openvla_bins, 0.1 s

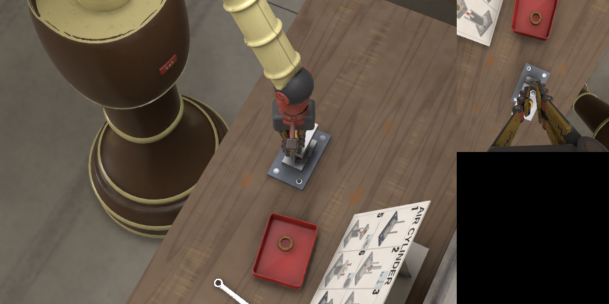R 155 -16 1804, 8 44 90, -100 -1 9, 12. Camera 1767, -8 -43 -90

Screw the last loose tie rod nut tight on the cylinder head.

128 128 128 128 129 128 50
